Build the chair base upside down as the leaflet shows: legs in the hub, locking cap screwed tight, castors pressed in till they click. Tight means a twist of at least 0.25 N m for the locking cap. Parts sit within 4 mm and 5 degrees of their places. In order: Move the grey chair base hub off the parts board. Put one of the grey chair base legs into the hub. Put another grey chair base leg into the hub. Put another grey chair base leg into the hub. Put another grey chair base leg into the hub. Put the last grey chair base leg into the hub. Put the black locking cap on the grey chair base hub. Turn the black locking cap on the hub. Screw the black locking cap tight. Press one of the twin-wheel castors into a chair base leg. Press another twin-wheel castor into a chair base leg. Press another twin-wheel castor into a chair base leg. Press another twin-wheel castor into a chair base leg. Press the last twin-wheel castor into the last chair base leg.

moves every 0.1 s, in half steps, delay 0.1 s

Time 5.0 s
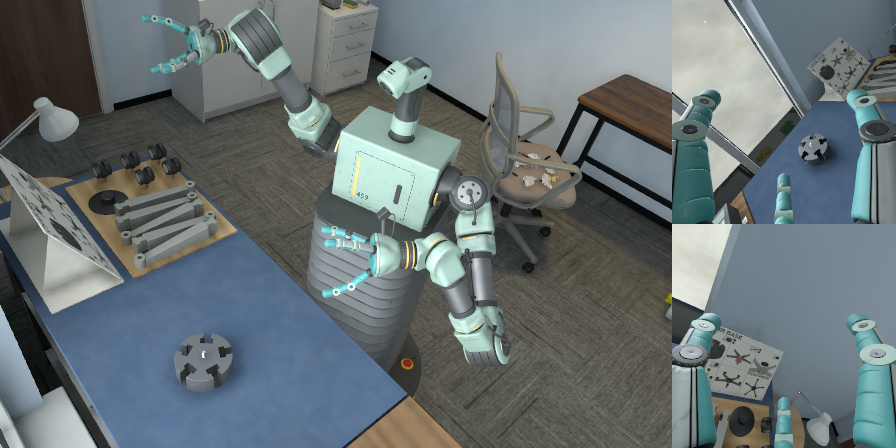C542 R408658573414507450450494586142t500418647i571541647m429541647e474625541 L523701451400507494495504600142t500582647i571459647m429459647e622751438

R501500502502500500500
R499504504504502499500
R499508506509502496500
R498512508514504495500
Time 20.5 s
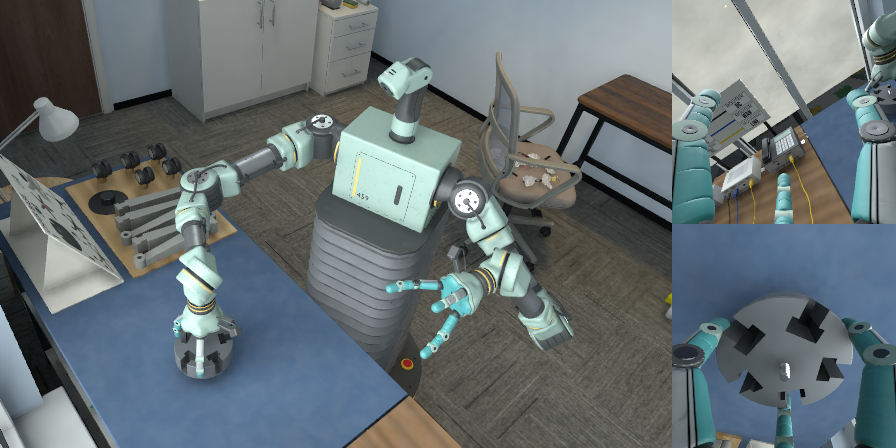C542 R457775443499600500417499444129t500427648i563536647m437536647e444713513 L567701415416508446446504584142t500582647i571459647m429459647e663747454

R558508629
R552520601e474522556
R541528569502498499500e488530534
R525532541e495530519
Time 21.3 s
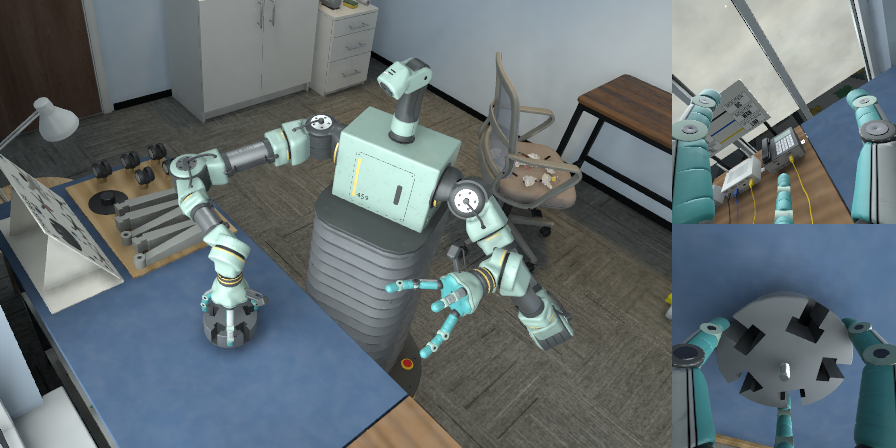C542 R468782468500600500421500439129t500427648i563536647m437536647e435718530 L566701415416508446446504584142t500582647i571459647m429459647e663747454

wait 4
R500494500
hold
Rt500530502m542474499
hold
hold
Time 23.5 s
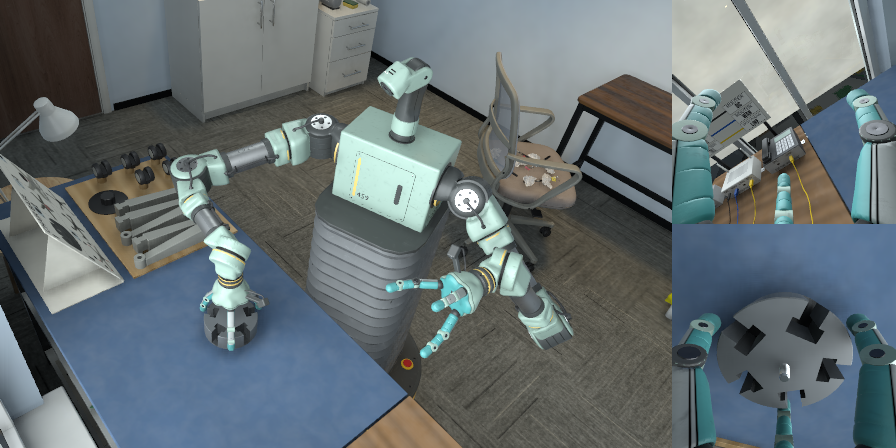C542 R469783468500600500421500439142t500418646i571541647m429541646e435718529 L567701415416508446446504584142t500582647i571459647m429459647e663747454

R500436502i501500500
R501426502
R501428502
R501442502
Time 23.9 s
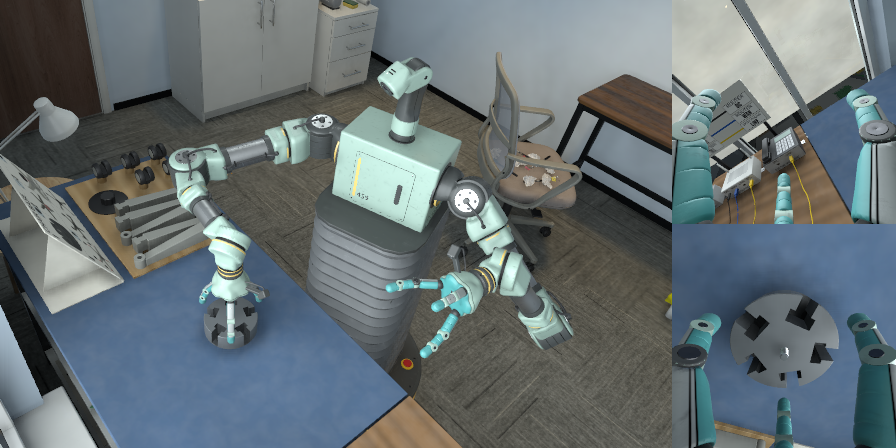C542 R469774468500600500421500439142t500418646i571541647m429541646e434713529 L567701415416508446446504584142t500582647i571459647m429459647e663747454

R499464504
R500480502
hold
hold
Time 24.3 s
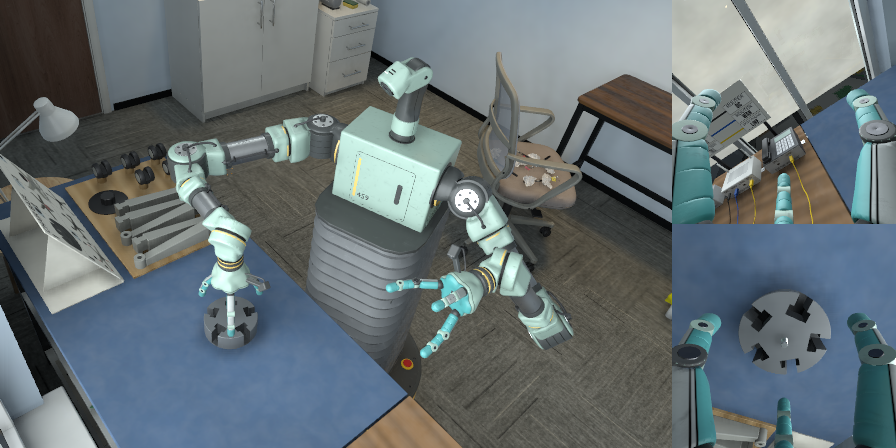C542 R469768468500600500421500439142t500418646i572541647m429541646e434708529 L567701415416508446446504584142t500582647i571459647m429459647e663747454

hold
R484498517497486505500t500503500i497499500m503499500
R465496533495472511500t500512500i490494500m510495500
R442496552493454519500t500513500i490494500m511494500
R427494565493444523500t500511500i491495499m510494500
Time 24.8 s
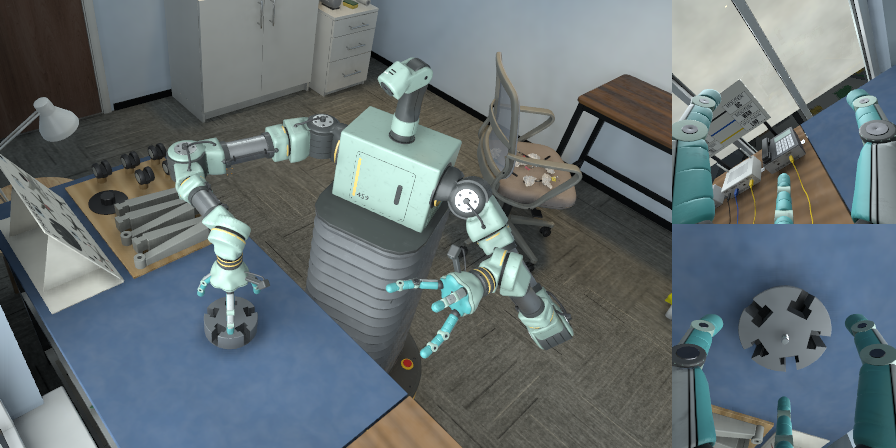C542 R467768469498600499424498435140t500422647i568539647m433539647e433708531 L567701415416508446446504584142t500582647i571459647m429459647e663747454

R417494571490436524500t500507500i491495499m510494500
R413494574490432524500t500505500i491495500m510494500e473524613
R412494576492432525500t500504500i490494500m510494500
R412494578492430525500t500505500i489494500m510494500
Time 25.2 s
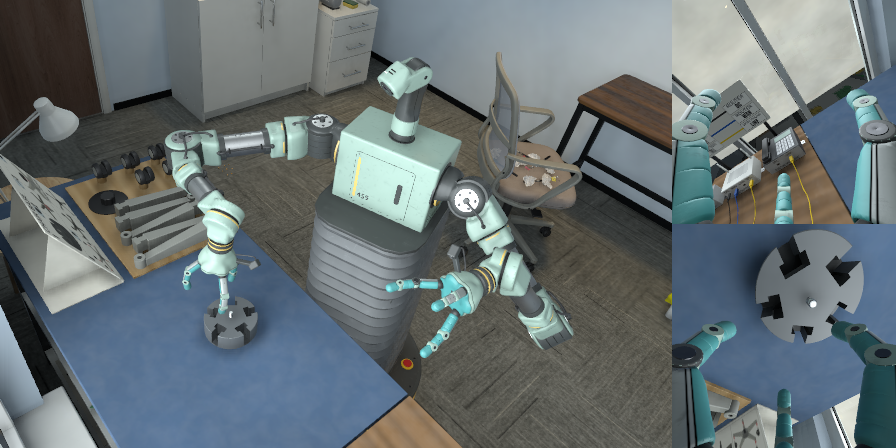C542 R455767479487599492450487415112t500435647i555532647m446531647e429709546 L567701415416508446446504584142t500582647i571459647m429459647e663747454

R410494577495430519500t500507500i490494500m510494500
R407494579501428513500t500508500i490494500m510494500
R406494576507428504500t500509500i490494500m510494500
R406494574514428495500t500509500i490494500m510494500
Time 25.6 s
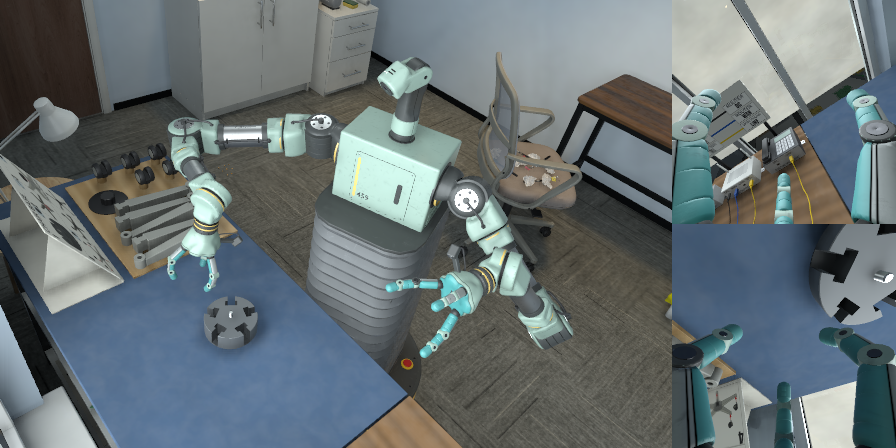C542 R440767490482597483486480403088t500442647i543525647m458524647e426712566 L566701415416508446446504584142t500582647i571459647m429459647e663747454

R409492573519430490500t500509500i491495500m505498500
R409492571522430485500t500509500i496498500m505497500
R412492569525432483500t500512500i496498500m504498500
R412494567525432481500t500501500i498499500m502499500
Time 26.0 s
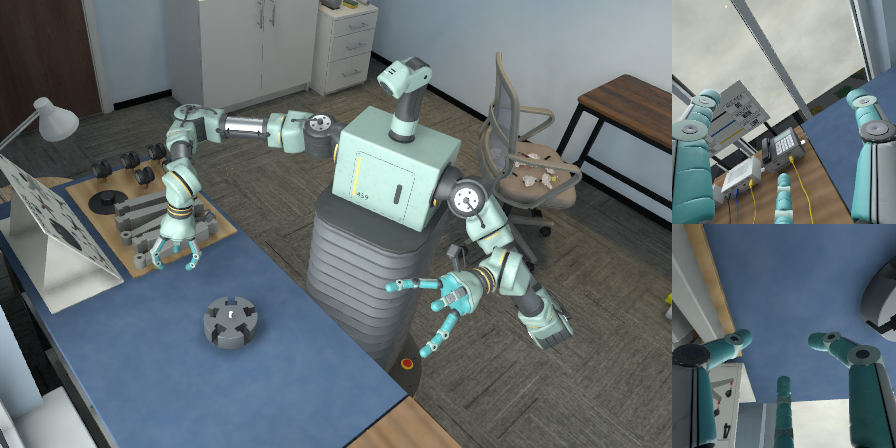C542 R426766501491599486522489403067t500453647i533519647m466520647e427710580 L566701415416508446446504584142t500582647i571459647m429459647e663747454

R414494566527432482500t500507499i488493497m511494497
R419498563525434483500t500504500i499499500m501500500
R439516549519450488500t500508499i493496498m507496498
R462532532512468493500t500503500i505503501m496502501
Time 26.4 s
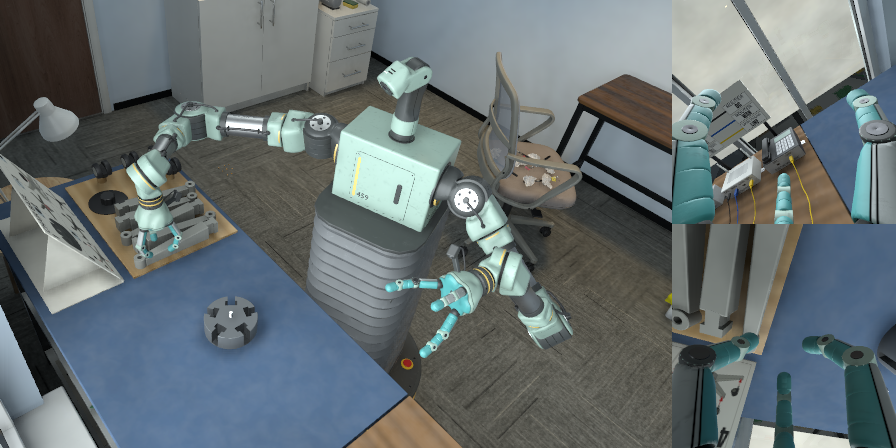C542 R412766512504600500554498416051t500461646i526515645m473516646e427709581 L566701415416508446446504584142t500582647i571459647m429459647e663747454

R484532517t500501500
R494520509504492499500
hold
hold
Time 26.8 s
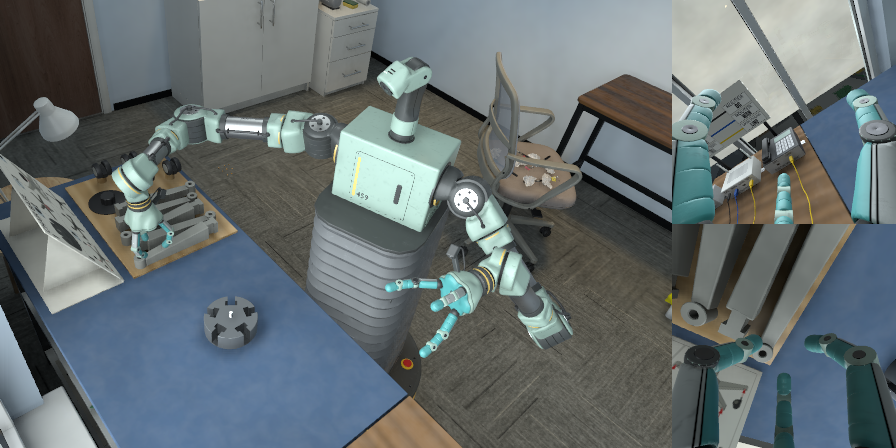C542 R407771516507600506565500424054t500464646i530518646m470517646e427711579 L566701415416508446446504584142t500582647i571459647m429459647e663747454

hold
hold
R502514500
R502530500
R502542499
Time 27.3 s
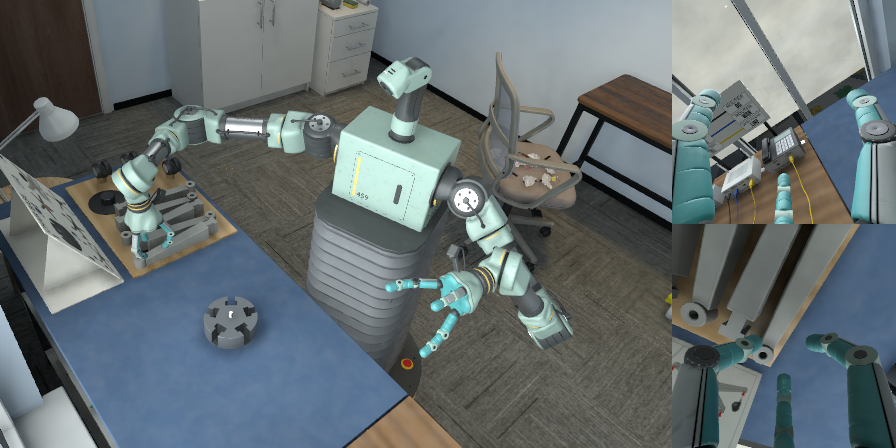C542 R407771516507600507566500425055t500464646i531518646m469518647e427711579 L566701415416508446446504584142t500582647i571459647m429459647e663747454

R500544500
R502542500
R502536500
R509530498
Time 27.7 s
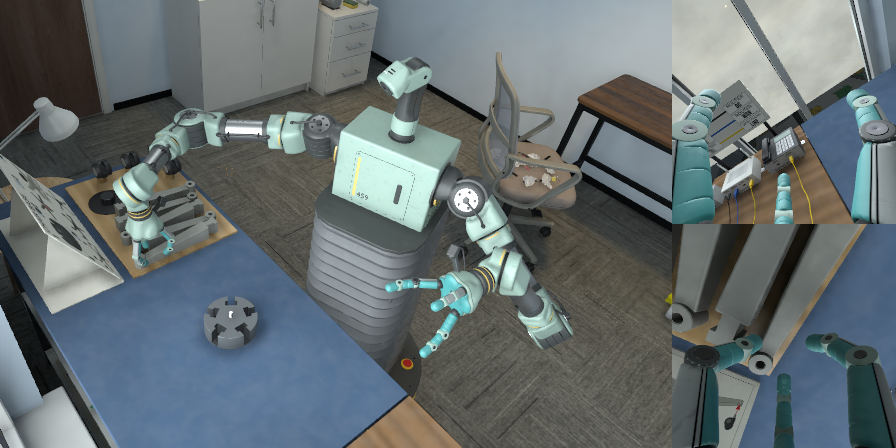C542 R407778516507600507566500425055t500464646i531518646m469518647e427714578 L566701415416508446446504584142t500582647i571459647m429459647e663747454

R515524497
R524518495
R529512499
R542508512
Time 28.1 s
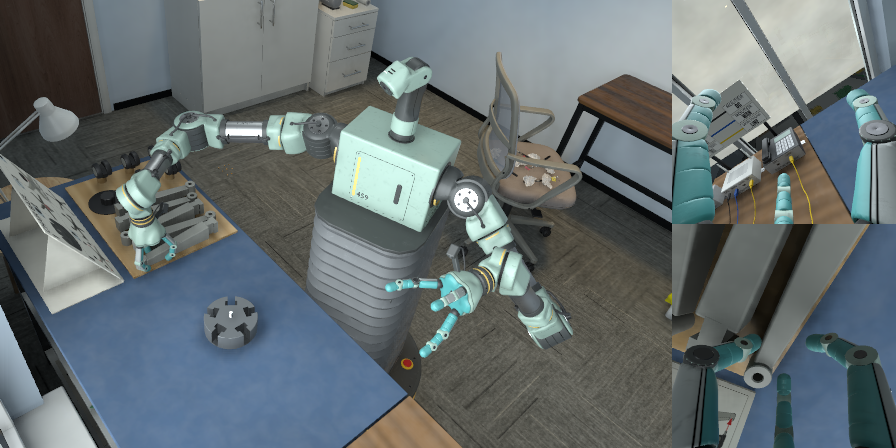C542 R409783516507600507566500425056t500463647i531518646m469518647e427716578 L566701415416508446446504584142t500582647i571459647m429459647e663747454

R553504529
R560500541t500502500
R560498549
R560498551
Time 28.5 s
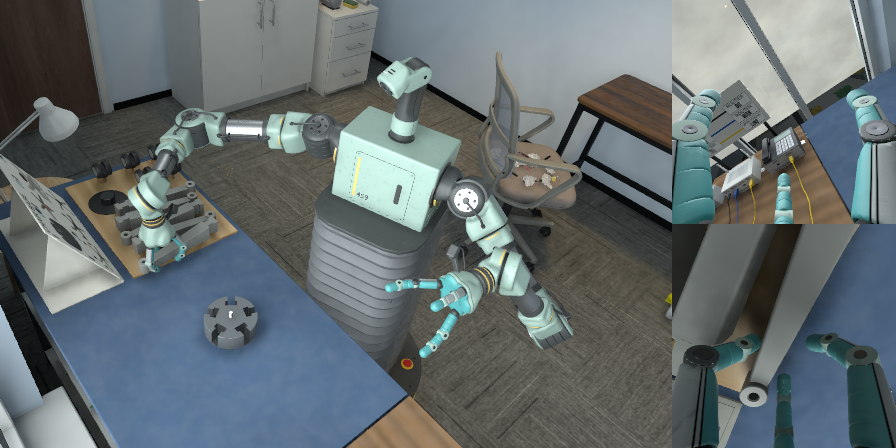C542 R416784518507600507566501425056t500463647i531518646m469518647e428715582 L566701415416508446446504584142t500582647i571459647m429459647e663747454

R559498553
R561496554
R561496554
R557492553
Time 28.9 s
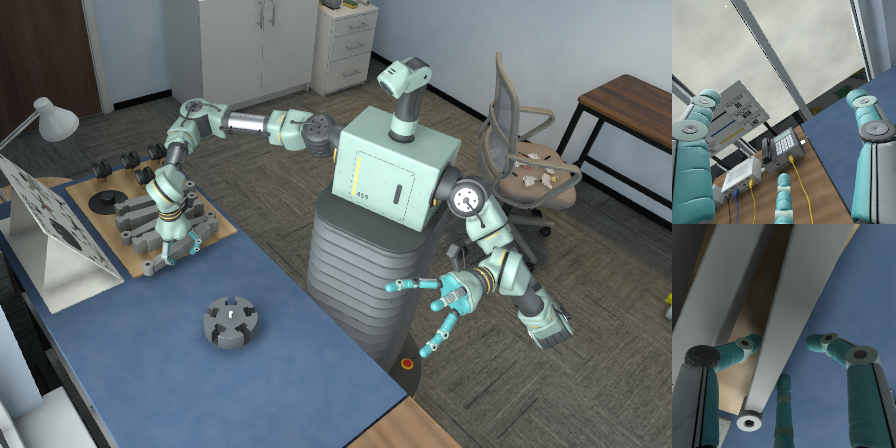C542 R424785526506600506566501425056t500464647i531518646m469518647e429712591 L566701415416508446446504584142t500582647i571459647m429459647e663747454

R554486550
R543480543
R533476535
R521480524
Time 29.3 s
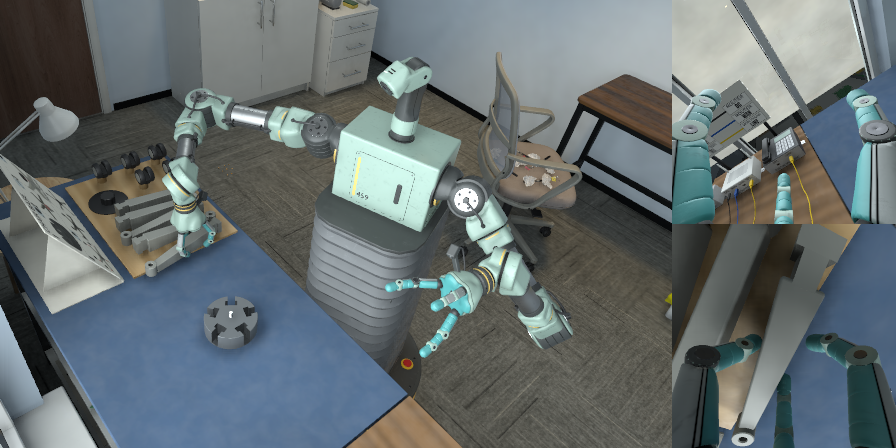C542 R433783534506600506566500425056t500464647i531518646m469518647e432708599 L566701415416508446446504584142t500582647i571459647m429459647e663747454

R511486515500502500500
hold
R501496502
hold
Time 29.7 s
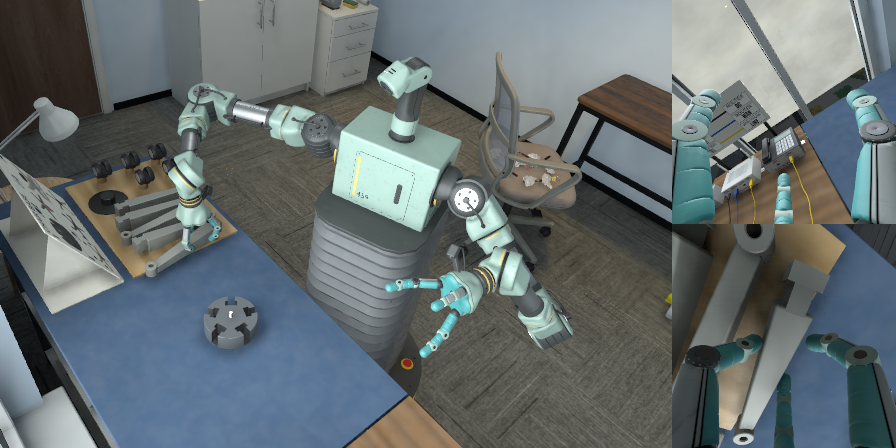C542 R435781537507600506566500425055t500464647i531518646m469518647e433706602 L566701415416508446446504584142t500582647i571459647m429459647e663747454

hold
Rt500511502
Rt500515499
hold
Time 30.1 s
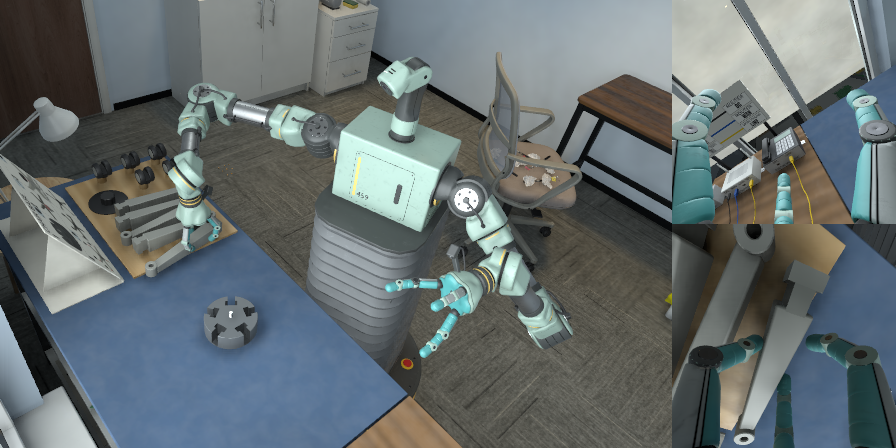C542 R435781537507600506566500424053t500468648i531518646m469518647e433706602 L566701415416508446446504584142t500582647i571459647m429459647e663747454

Rt500509498m500497500
Rt500504499m501493499
Rm502492499
hold
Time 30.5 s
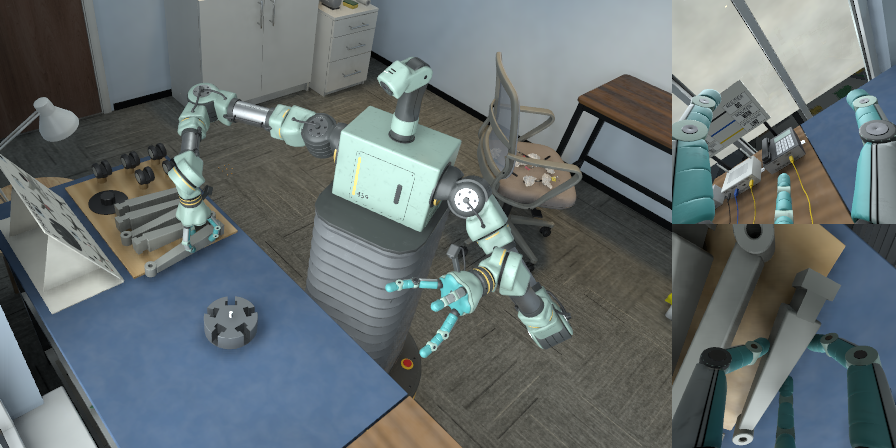C542 R435781537507600506566500425052t500473648i531518646m468522647e433706602 L566701415416508446446504584142t500582647i571459647m429459647e663747454

Rm502494499
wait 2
Rt500514499
Rt500515498
Rt500514498
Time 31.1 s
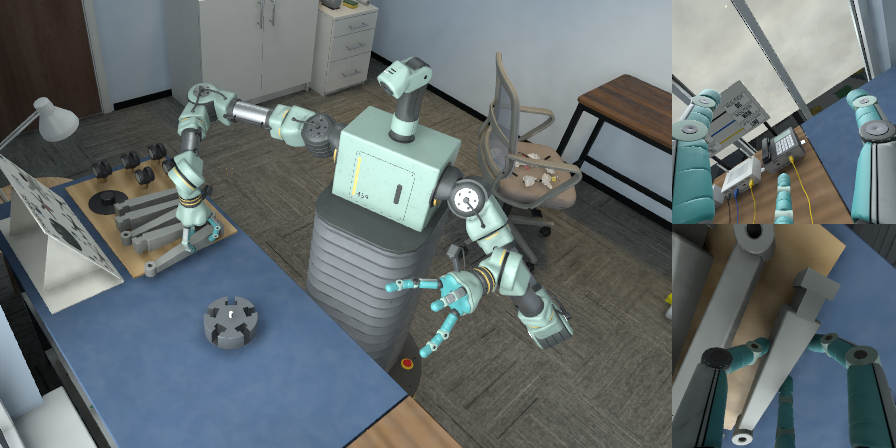C542 R435781537507600506566500425051t500475649i531518646m468522647e433706602 L566701415416508446446504584142t500582647i571459647m429459647e663747454

Rt500511497i500499500m502491499
Ri500497500m503490499
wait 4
Rt500522492
Rt500523491
Rt500522491
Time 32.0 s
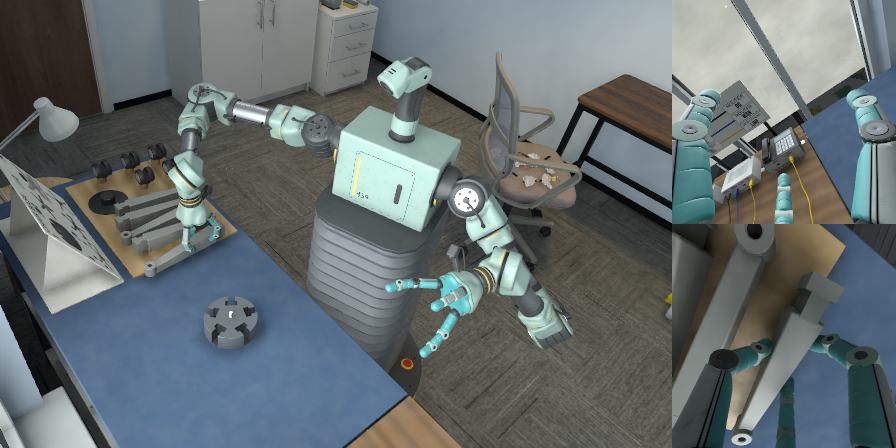C542 R435781537507600506566500425050t500479649i531521647m468524647e433706602 L566701415416508446446504584142t500582647i571459647m429459647e663747454

Rt500519492i500493499m504487498
Rt500517492
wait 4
R501476502
R502452500500500500500
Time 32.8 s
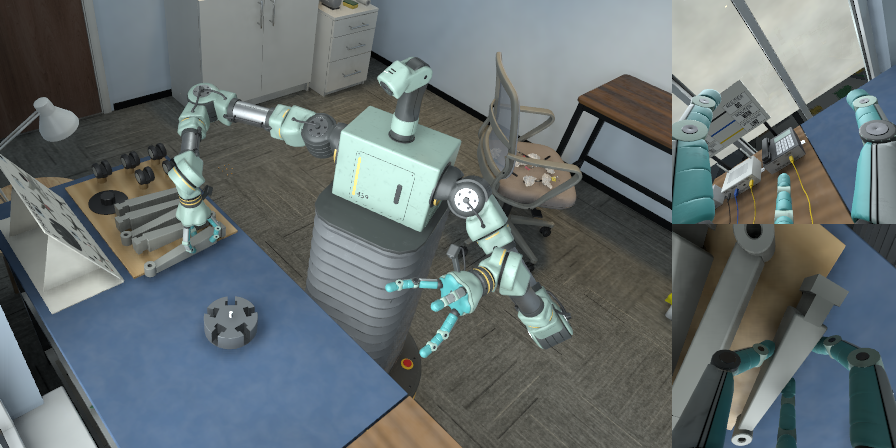C542 R435781537507600506566500425050t500480649i531523647m468526647e433706602 L566701415416508446446504584142t500582647i571459647m429459647e663747454

R502418490
R507398471500496500500
R515412429500492500500
R525440385500488500500
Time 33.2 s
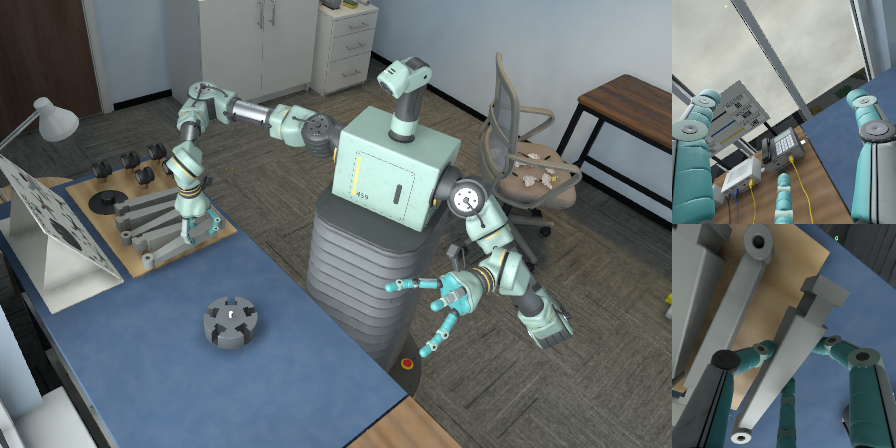C542 R435770535507600506566500425050t500480649i531523646m467525647e433705602 L566701415416508446446504584142t500582647i571459647m429459647e663747454

R531468351500486500500
R534482333500484500500e469540320
R536486330500484502500
R536486330500482502500
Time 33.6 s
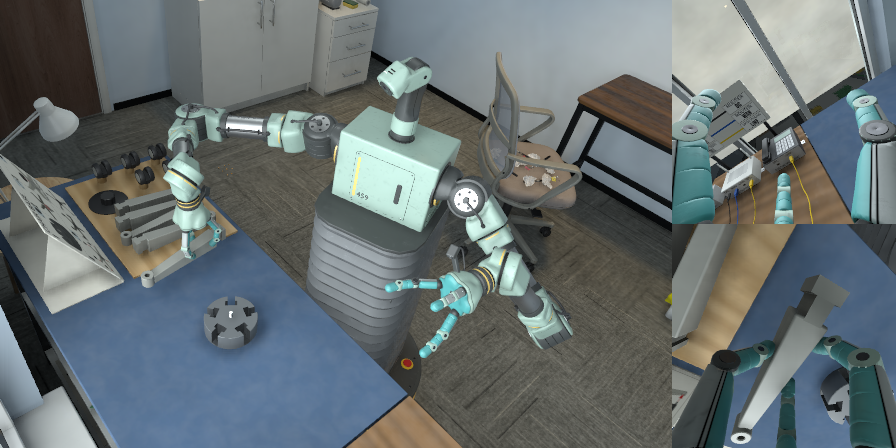C542 R439765512507599507571500430050t500480649i531523646m467525647e427711581 L566701415417508445446504584142t500582647i571459647m429459647e663747454

R538486330498482501500
R538486330498482501500
R536488330498484501500
R536488330498484501500
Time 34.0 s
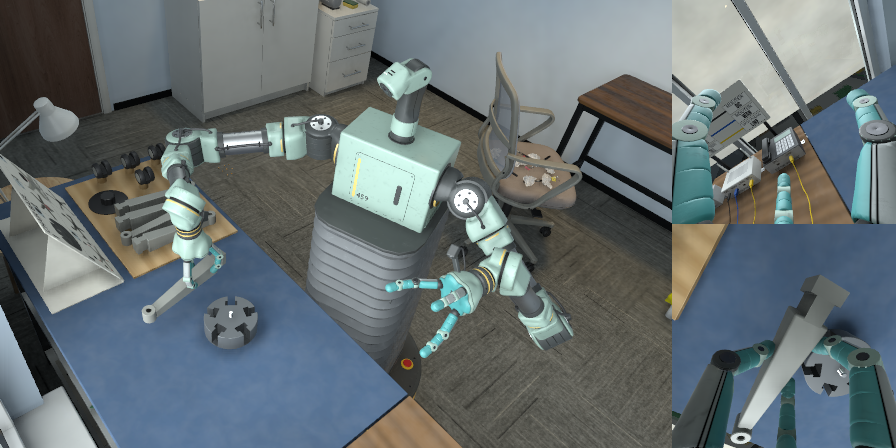C542 R445763486506599508578500437050t500480649i531523646m467525647e427713553 L566701415416508446446504584142t500582647i571459647m429459647e663747453

R536488330498484501500
R538488330498484501500e580506330
R537490336498484501500
R534496350498484501500
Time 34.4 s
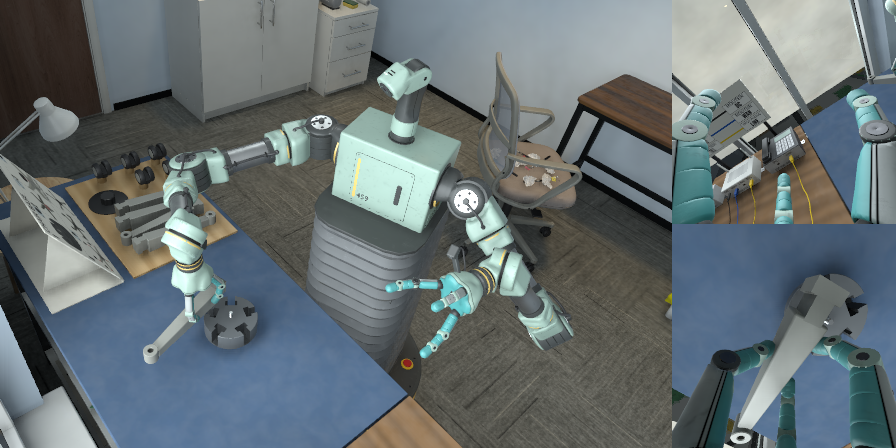C542 R450762459505600508583500444050t500480649i531523646m467525647e436713527 L566701415417508446446504584142t500582647i571459647m429459647e663747453

R524516389
R516532432
R507532469
R502520490498498500500
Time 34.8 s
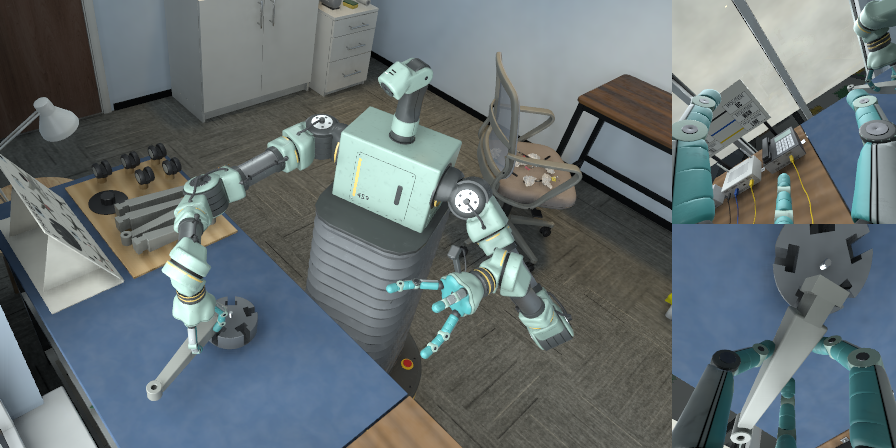C542 R454765441505600509586501449050t500480649i531523646m467525647e449714507 L567701415416508446446504584142t500582647i571459647m429459647e663747454

R500508500
hold
R499498504
hold
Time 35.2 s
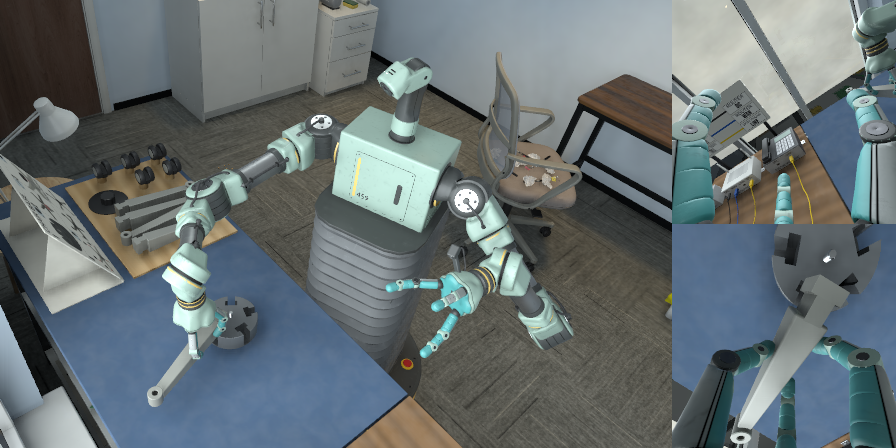C542 R454767440505600508586500450050t500480649i531523646m467525647e451717506 L567701415416508446446504584142t500582647i571459647m429459647e663747454

hold
hold
hold
R499494506
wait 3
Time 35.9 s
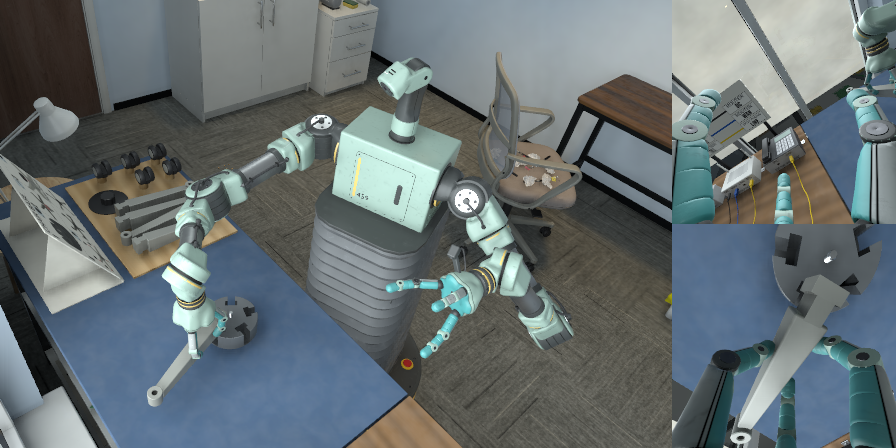C542 R454767441505600508586500450050t500480649i531523646m467525647e450717506 L567701415416508446446504584142t500582647i571459647m429459647e663747454

R500496502
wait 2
R497500503496502499500
R495504503492504498500
R493508504491506496500
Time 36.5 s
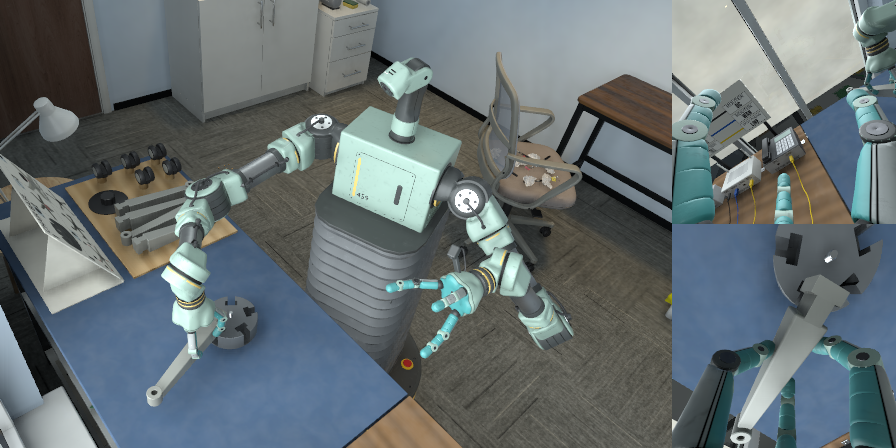C542 R454767441505600508586499449050t500480649i531523646m467525647e450717506 L567701415416508446446504584142t500582647i571459647m429459647e663747454

R495508505489508493500
R495510505491506496500
R497514503492504498500
R501518504491502502500
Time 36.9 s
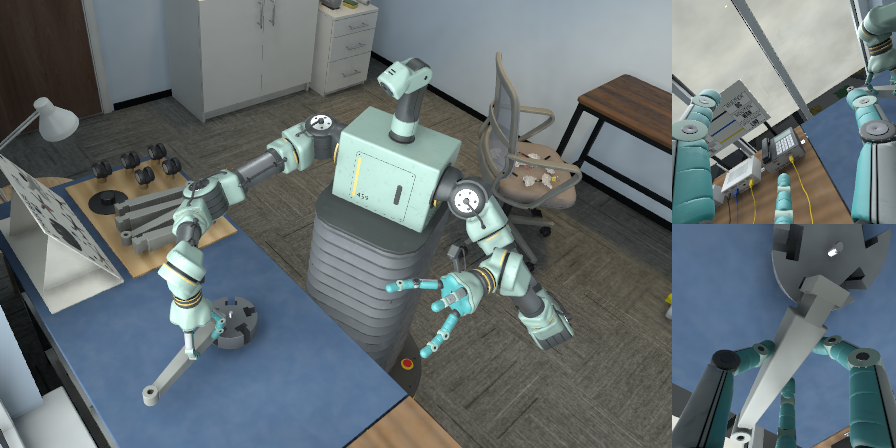C542 R453769441508600503584495446050t500480649i531523646m467525647e448719509 L567701415416508446446504584142t500582647i571459647m429459647e663747454

R501522504493500503500
R501526504
R501530504
R501534504
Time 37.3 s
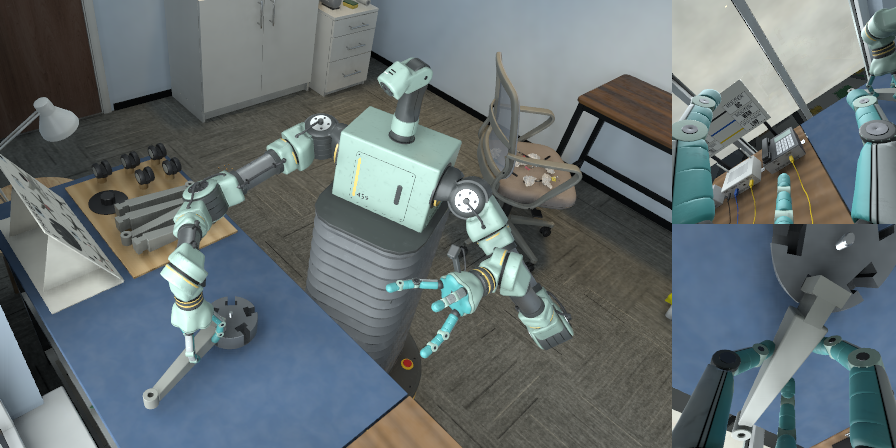C542 R453773441507600500584494446050t500481649i531523646m467525647e448722511 L567701415416508446446504584142t500582647i571459647m429459647e663747454

R501536504
R500534502
R500530502500500500500
R500524500502500499500
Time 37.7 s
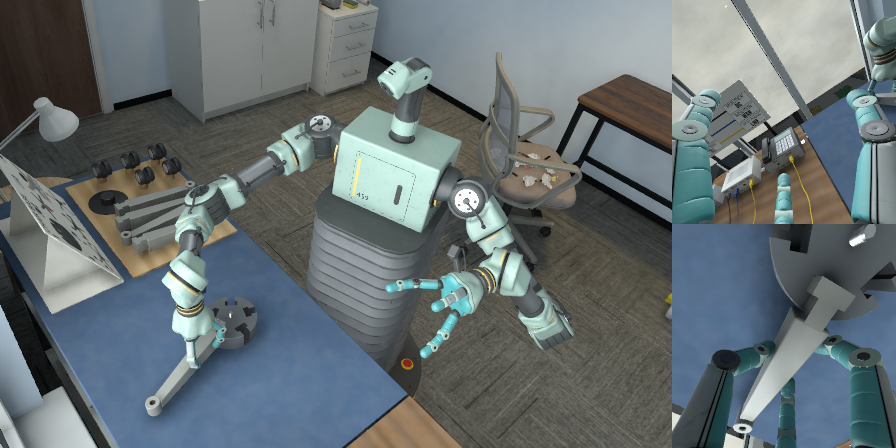C542 R453779441507600500584494447051t500481649i531524646m467525647e448726512 L567701415416508446446504584142t500582647i571459647m429459647e663747454

R500520500505500497500
R500516502
R500514502
R500514502502500499500
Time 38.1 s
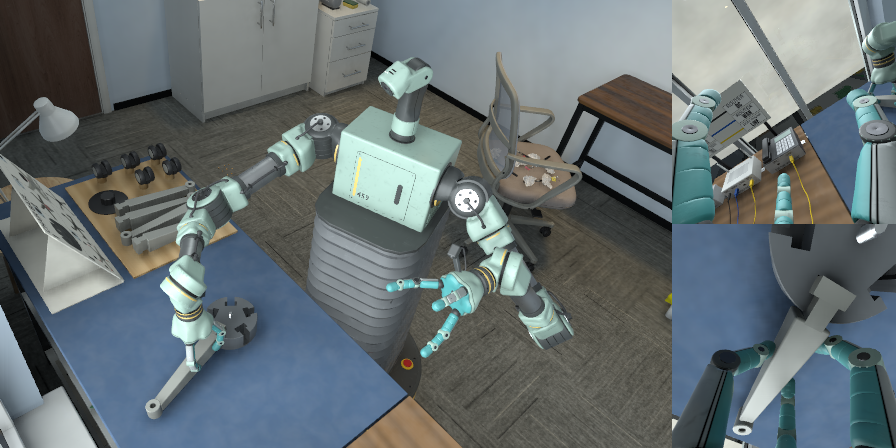C542 R453781441508600502584494446050t500481648i531524646m467526647e450727510 L567701415416507446446504584142t500582647i571459647m429459647e663747454

hold
hold
hold
hold
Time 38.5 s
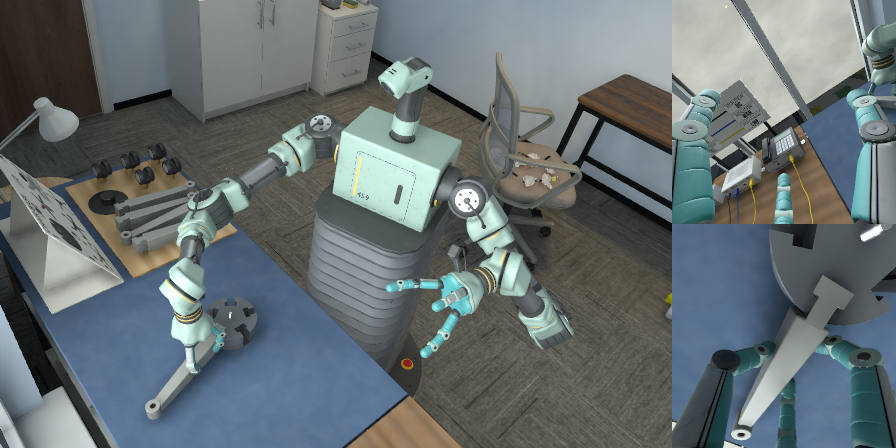C542 R453783441509600503584494446051t500481648i532524647m468526647e451728510 L567701415416508446446504584142t500582647i571459647m429459647e663747454

hold
R501496502t500512495i498495499m503490499
R502498500t500504499i500498500m501497500
R502498499t500499500i501500500m499500500
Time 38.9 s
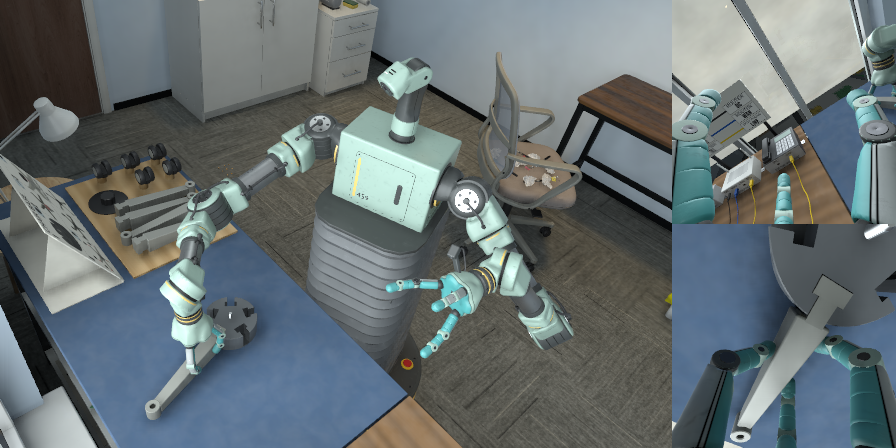C542 R453783441508600502584494447051t500481648i532524647m467526646e451728510 L567701415416508446446504584142t500582647i571459647m429459647e663747454

R503496497t500498500i503501500m498501500
R503496497t500497499i504502500m497501500
R503492497t500497499i504502500m496502500
R502480499t500486498i506501500m493501500
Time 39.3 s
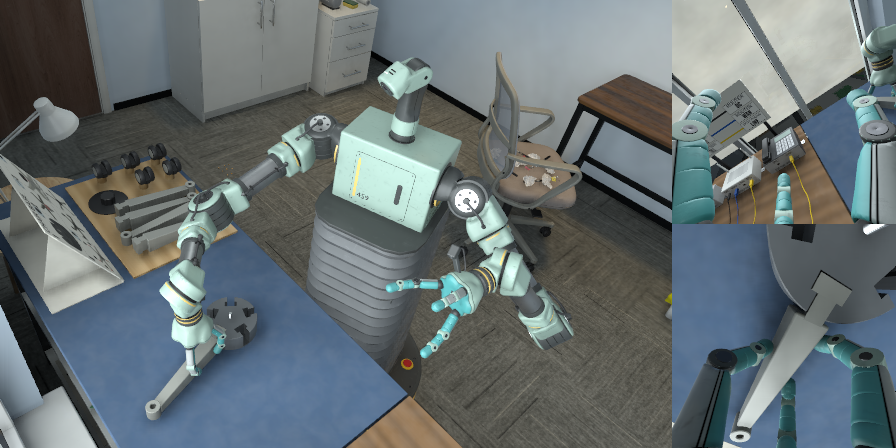C542 R453783440509600503584494446057t500477648i535526647m466527646e451728509 L567701415416508446446504584142t500582647i571459647m429459647e663747454

R502464500t500482497i503498500m495498500
R501448504t500487498i500496500m498496500
R502436509t500496500i497495500m502495500
R505438512t500502501i495495500m504495500
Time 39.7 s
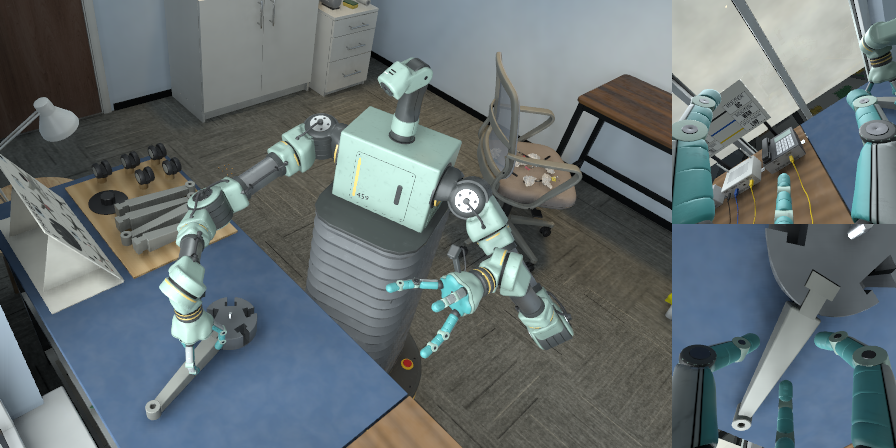C542 R453778439509600503584494446071t500461646i538524647m461525647e451726508 L567701415416508446446504584142t500582647i571459647m429459647e663747454

R505448514i494495500m506495500
R504464511m506496500
hold
Rm503498500
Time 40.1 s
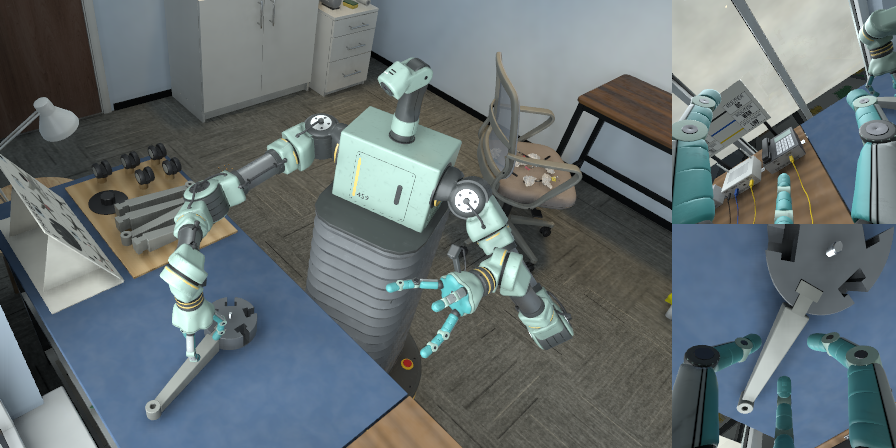C542 R454771441509600503584494446059t500463647i532519647m467520647e448721510 L567701415416508446446504584142t500582647i571459647m429459647e663747454

hold
hold
R491494519495500505500t500501500
R479490536489500514500
R462486563478498522500
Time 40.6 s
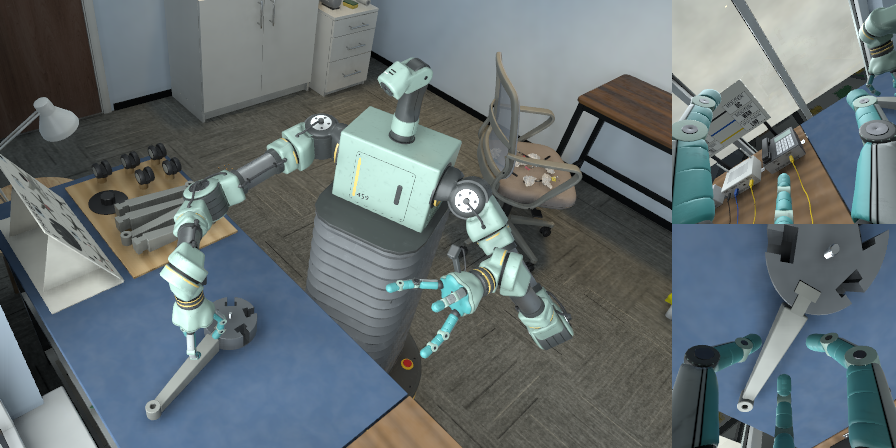C542 R454770441508600502584494446057t500463647i532518647m469518647e448720510 L567701415416508446446504584142t500582647i571459647m429459647e663747454

R451480583470496530500e436528614
R444478596465496533500e436530631
R446478596465496535500e443526636
R453480585468496531500
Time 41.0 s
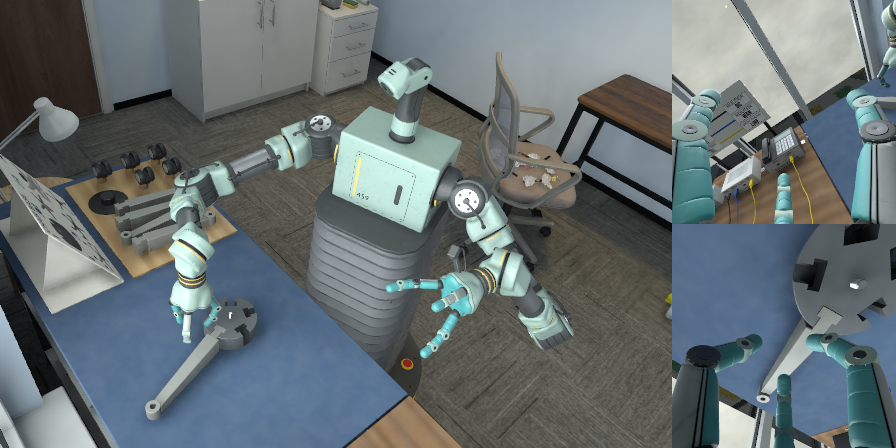C542 R447768451494599489585499448057t500464647i532518647m469518647e438724526 L567701415416508446446504584142t500582647i571459647m429459647e663747454

R463484567476498525500
R477488544484498517500
hold
hold
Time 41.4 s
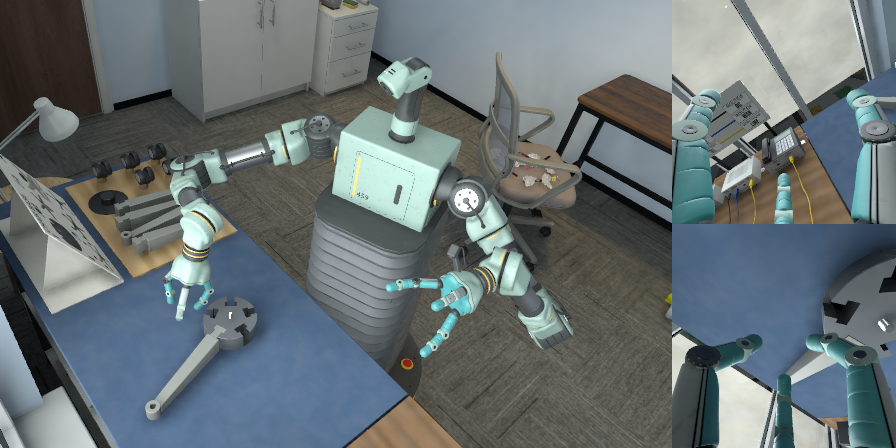C542 R440766462480595474586504449057t500464647i532518647m469518647e432726543 L566701415416508446446504584142t500582647i571459647m429459647e663747454

hold
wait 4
R502498500
hold
hold
